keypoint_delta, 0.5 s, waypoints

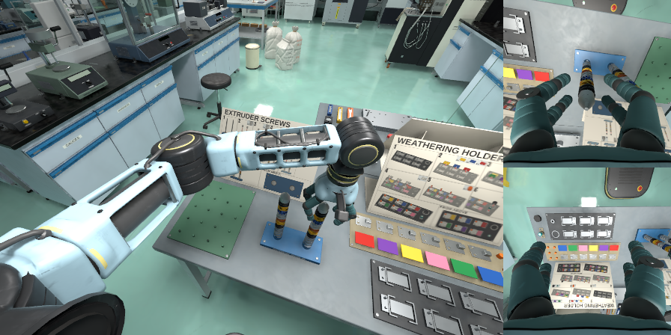R 501 255 72, 0 100 0, -95 0 32, 112, tips 19 -66 131, 19 66 131, -19 66 131, -19 -66 131. L 178 444 275, 0 100 0, -98 0 21, 46, tips 19 31 131, 19 -31 131, -19 -31 131, -19 31 131. Base. Head 19 46. Camera 687, 0 72 70, 100 0 0

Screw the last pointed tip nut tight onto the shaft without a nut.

R500500500 L520500509535501434466500568t500500500i500501500m500500500r500501500 B500500500
